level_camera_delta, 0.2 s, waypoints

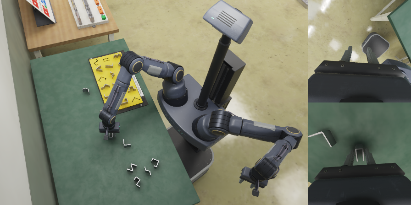R -172 1431 689, 0 100 0, -100 0 -2, 33. L 520 1260 367, 0 100 1, -91 0 41, 45. Base. Camera 1457, 5 84 54, 100 -6 0

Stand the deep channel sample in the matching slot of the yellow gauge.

R500500500499499500467 L500500501500501500500 B500500500
